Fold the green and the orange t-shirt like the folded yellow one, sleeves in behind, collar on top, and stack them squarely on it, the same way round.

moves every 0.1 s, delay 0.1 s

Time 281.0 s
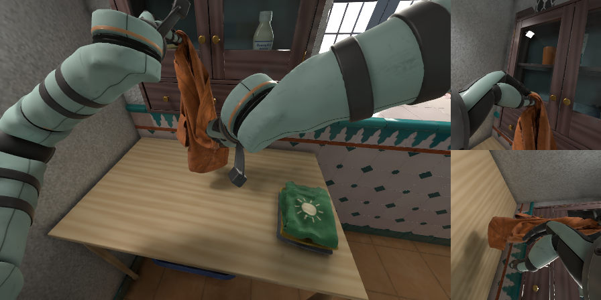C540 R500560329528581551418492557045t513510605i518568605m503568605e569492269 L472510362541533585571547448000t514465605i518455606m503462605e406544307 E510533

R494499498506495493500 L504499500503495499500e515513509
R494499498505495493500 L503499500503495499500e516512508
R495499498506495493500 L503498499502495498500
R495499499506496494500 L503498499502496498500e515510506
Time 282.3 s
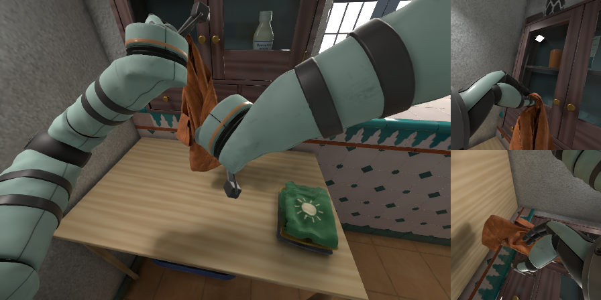C540 R496560329534567566411500546045t513510605i518568605m503568605e562491270 L474510363531527591578547459000t514465605i518455606m503462605e417551312 E510533

hold
hold
hold
hold
R502496498500501502500 L502498498497501501500e505504502
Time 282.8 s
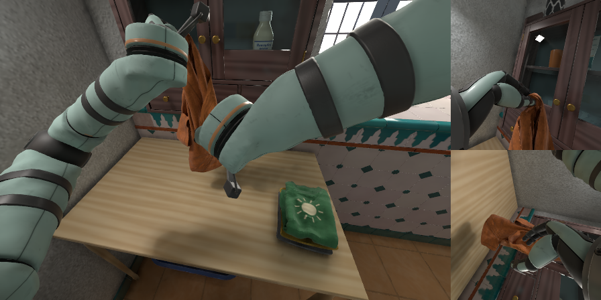C540 R496560329534567566411500546045t513510605i518568605m503568605e562491270 L474510363531527591578547459000t514465605i518455606m503462605e417551312 E510533

R504493498499502504500 L502498498494503502500e506504502
R505491498499503505500 L503498498492504503500e509505503
R505490498499504506500 L503498498491504503500
R506489498500504506500 L503498499490505503500
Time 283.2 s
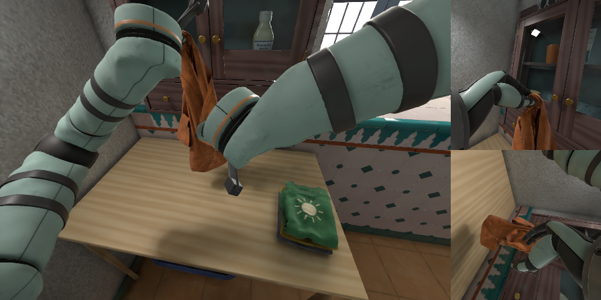C540 R497558329533569564413496548045t513510605i518568605m503568605e564490269 L474510363534535587575546453000t514465605i518455606m503462605e420552313 E510533

R506489498500504506500 L503497499490505503500
R506488498499504507500 L503498498489506504500
R506488498499504507500 L503498498488506504500e501489500
R506488498499504507500 L503498499488506504500e499485499
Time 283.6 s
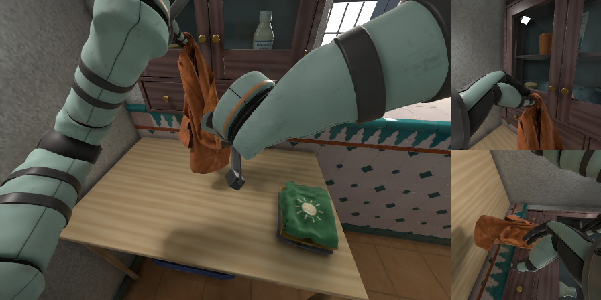C540 R499554329529573562416488554045t513510605i518568605m503568605e568489267 L475511363538550578569541440000t514465605i518455606m503462605e422551314 E510533

R506487498499504508500 L503498499488506504500
R506487498499504508500 L503497499488506504500
R507488498499505507500 L503498499488506505500
R507488498499505507500 L503498499488506504500
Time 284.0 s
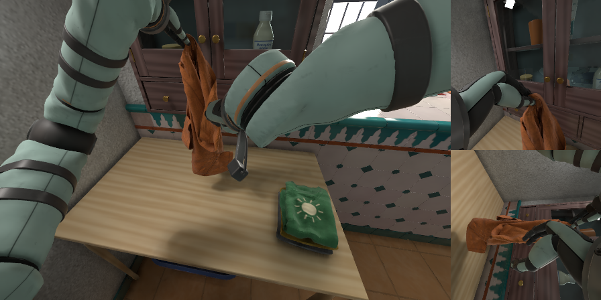C540 R501548328524578558423479560045t513510605i518568605m503568605e572489265 L476511363541568561559531426000t514465605i518455606m503462605e422544314 E510533

R506488498500504507500 L503498499488506504500e498483497
R506488498500504507500 L503498499489506504500e495479495
R505489498499504507500 L502498499490505504500
R505489498499504506500 L502498499490505503500e501485497
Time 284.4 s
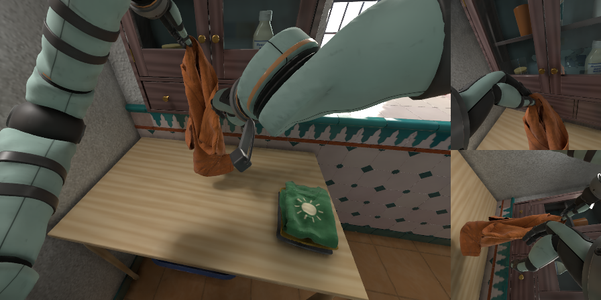C540 R504544328519580556429472565045t513510605i518568605m503568605e576488262 L477512363541580544551520416000t514465605i518455606m503462605e422537312 E510533

R505490498499503506500 L503499499490505503500
R505491498500503505500 L503498499492504503500
R505492499500503504500 L503499499493503502500
L501498498496502501500
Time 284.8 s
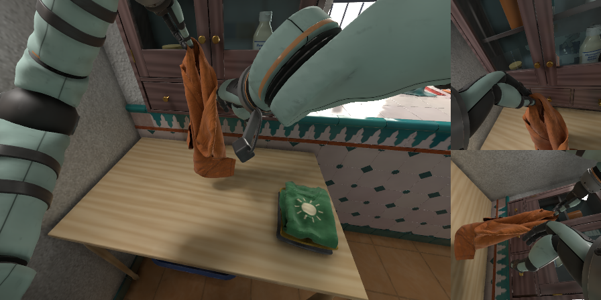C540 R505541328515582554435467569045t513510605i518568605m503568605e579488261 L478512363540587530544510411000t514465605i518455606m503462605e423531311 E510533

R500498498500500501500 L500498498
hold
hold
hold
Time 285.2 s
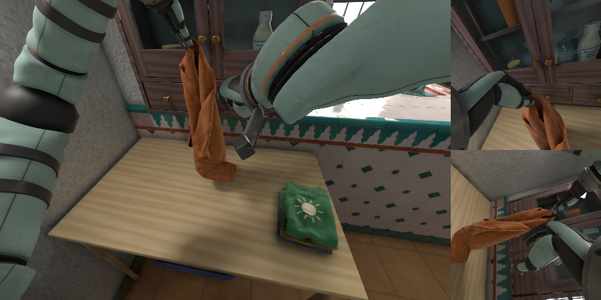C540 R505540328514583554436466569045t513510605i518568605m503568605e580488260 L478512363539588527543509410000t514465605i518455606m503462605e423530311 E510533

R501498499
hold
hold
hold
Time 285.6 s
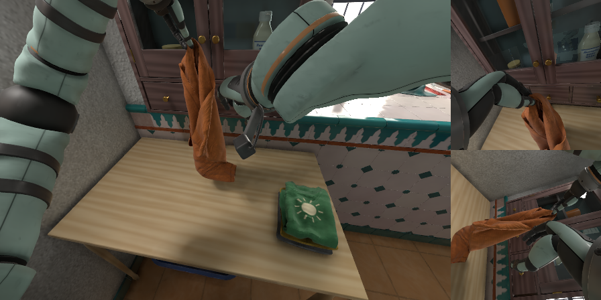C540 R506540328514583554436466569045t513510605i518568605m503568605e580488260 L478512363539588527543509410000t514465605i518455606m503462605e423530311 E510533

hold
hold
hold
hold
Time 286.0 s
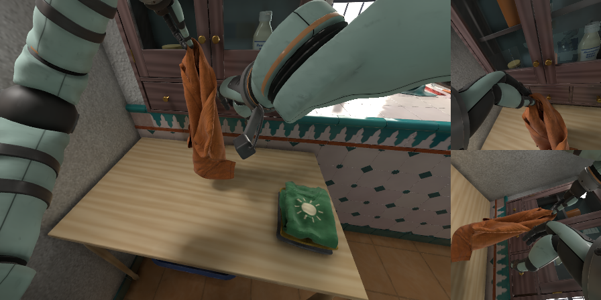C540 R506540328514583554436466569045t513510605i518568605m503568605e580488260 L478512363539588527543509410000t514465605i518455606m503462605e423530311 E510533

hold
hold
hold
hold
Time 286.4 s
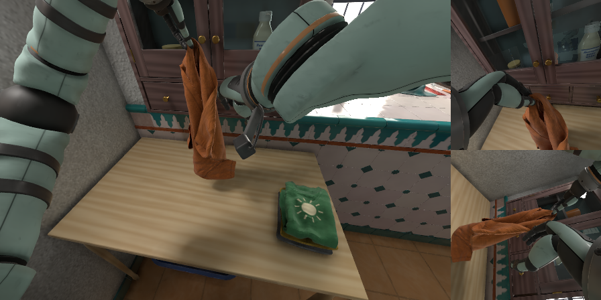C540 R506540328514583554436466569045t513510605i518568605m503568605e580488260 L478512363539588527543509410000t514465605i518455606m503462605e423530311 E510533

hold
hold
hold
hold
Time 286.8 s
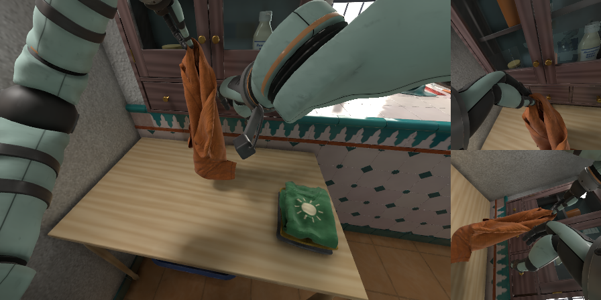C540 R506540328514583554436466569045t513510605i518568605m503568605e580488260 L478512363539588527543509410000t514465605i518455606m503462605e423530311 E510533

hold
hold
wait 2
Re504506507
R500499498e513520519
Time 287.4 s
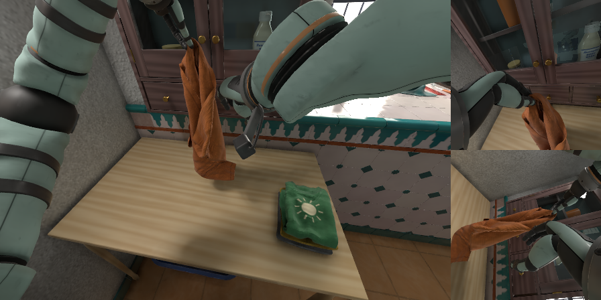C540 R506540328514583554436466569045t513510605i518568605m503568605e580488260 L478512363539588527543509410000t514465605i518455606m503462605e423530311 E510533

Re518532529
Re517537531
Re512538530
Re509542530
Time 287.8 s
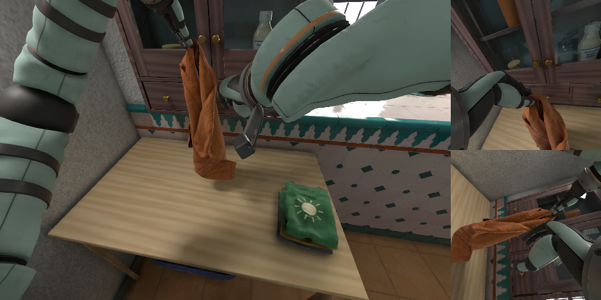C540 R505540328514583554436466569045t513510605i518568605m503568605e586499270 L478512363540588527543509410000t514465605i518455606m503462605e423530311 E510533

Re506544529
Re500546528
R496502499501501501500t500505500i500495500m500495500e495538523
R489507499503503502500e487519515
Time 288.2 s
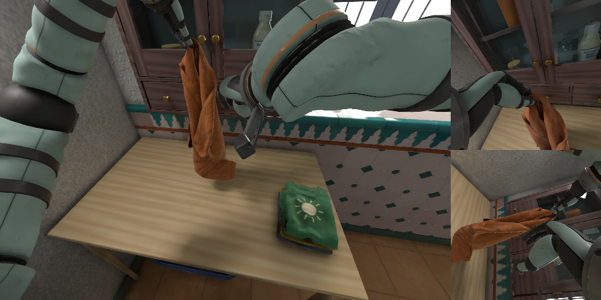C540 R505540327514583554436466569045t513510605i518568605m503568605e588517282 L478512363539588527543509410000t514465605i518455606m503462605e423530311 E510533

R483510499505505503500t500505500i500495500m500495500e481507511
R479512499507506504500t500501500i500499500m500499500
R478514499507507505500t500507499i500495499m500497499
R479516500507507505500t500502500i500498500m500499500
